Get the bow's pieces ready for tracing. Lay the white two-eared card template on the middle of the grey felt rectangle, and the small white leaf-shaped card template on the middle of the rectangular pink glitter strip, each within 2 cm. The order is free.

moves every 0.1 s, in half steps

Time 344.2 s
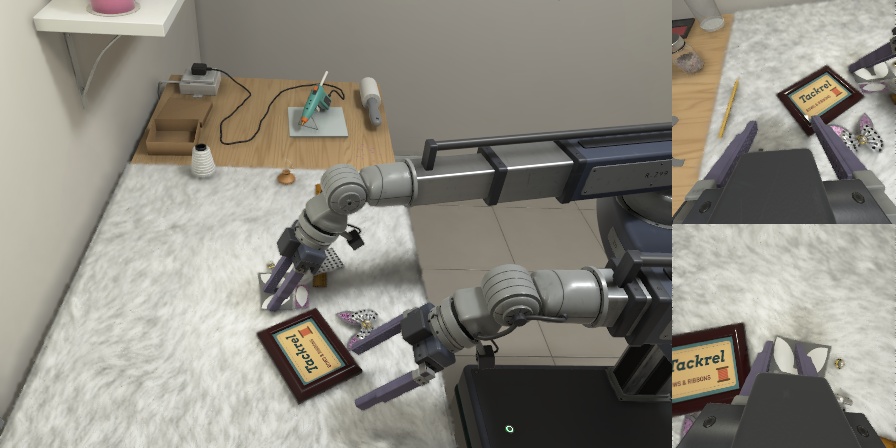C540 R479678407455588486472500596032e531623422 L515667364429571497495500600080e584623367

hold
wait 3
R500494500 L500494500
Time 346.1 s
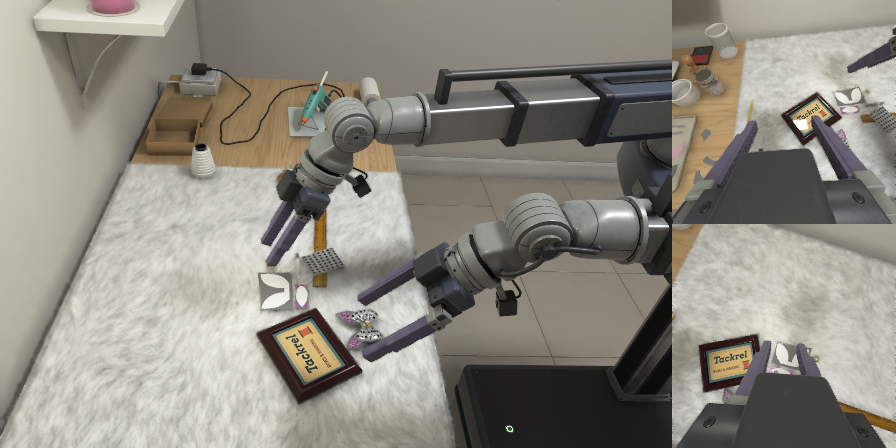C540 R479650407455588486472500596037e531595422 L515639364430571497495500600080e584595367

hold
hold
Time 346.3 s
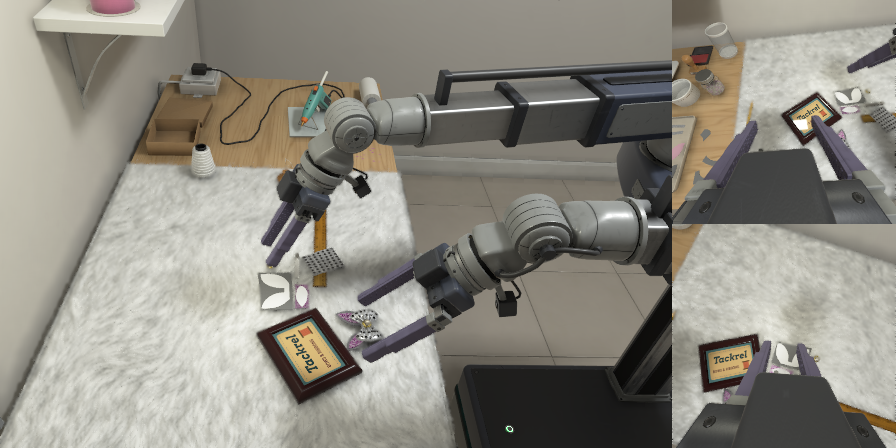C540 R479650407455588486472500596037e532595422 L515640364430571497495500600080e584595367

hold
hold
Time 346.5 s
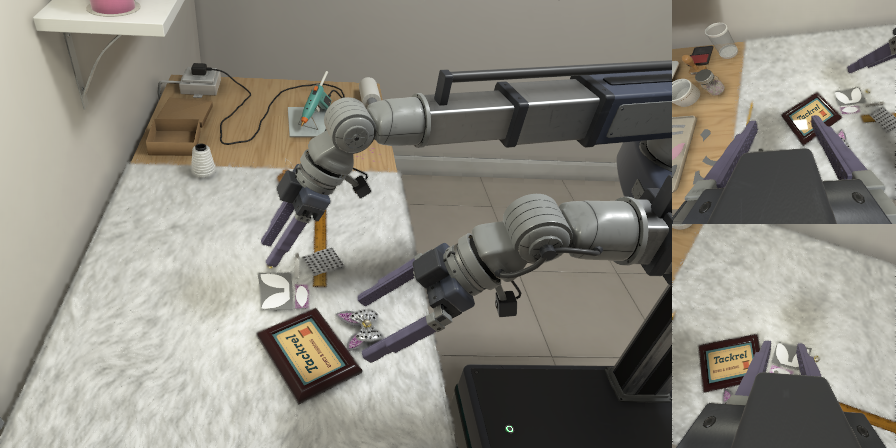C540 R479650407455588486472500596037e532595422 L515640364429571497495500600080e584595367

hold
hold
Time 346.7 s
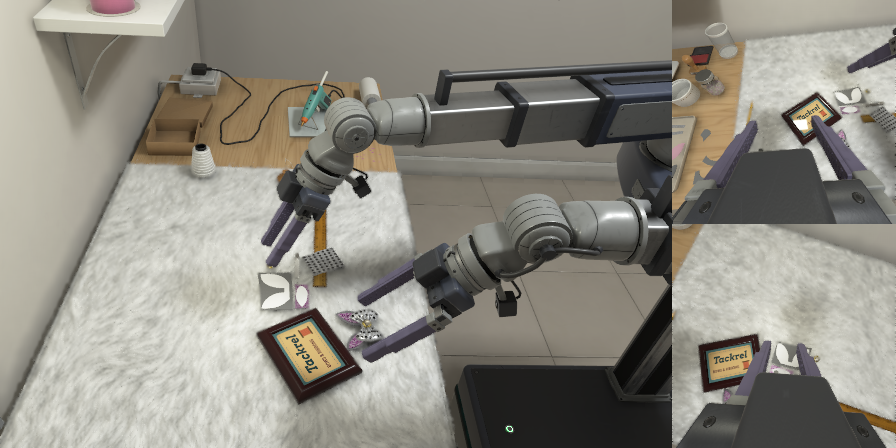C540 R479650407455588486472500596037e532595422 L515640364429571497495500600080e584595367

hold
hold
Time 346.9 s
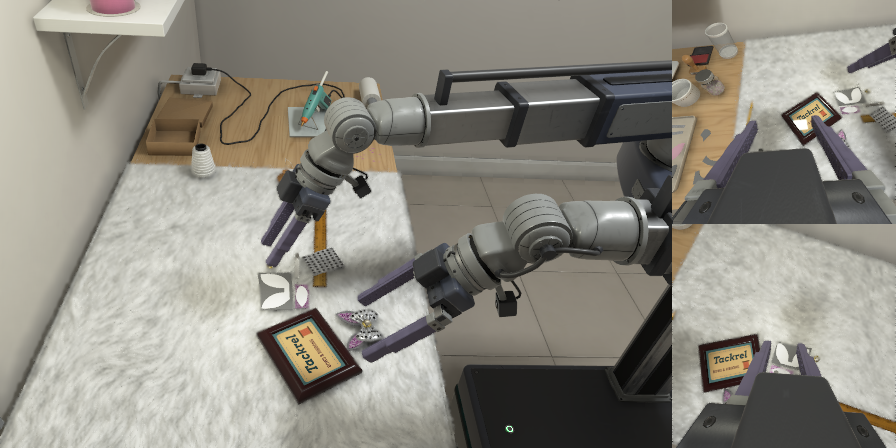C540 R479650407455588486472500596037e532595422 L515640364429571497495500600080e584595367

done
